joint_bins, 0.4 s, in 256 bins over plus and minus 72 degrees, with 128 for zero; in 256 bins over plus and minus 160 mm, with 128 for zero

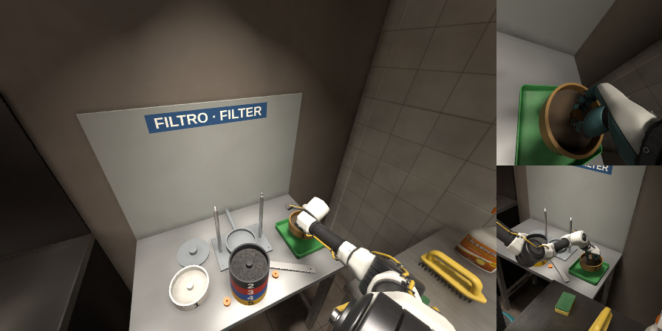R joints -3 51 72 22 -50 53, 375 -664 88, 0 -1 -100, 61 -80 1, 16, tips 15 31 124, 24 63 125, 6 62 125, -10 43 56, -22 42 51. Torso joints 444. Base. Camera 60 -64 790, 66 -54 -52, -63 -78 0

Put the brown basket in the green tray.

136 119 112 122 137 121 4 128 128 128 128 128 128 128 128 128 128 128 128 128 128 128 128 128 128 128
